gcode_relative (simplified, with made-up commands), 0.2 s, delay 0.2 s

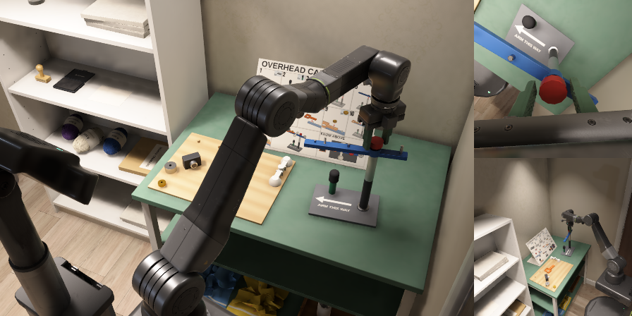R 692 -204 270, 0 0 -100, 83 -56 0, 48. Camera -343 -483 1143, 60 43 -67, 56 -83 -3

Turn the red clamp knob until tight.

G91 G1 X0.0 Y0.1 Z0.0 A0.0 B0.0 C23.9 S47.7
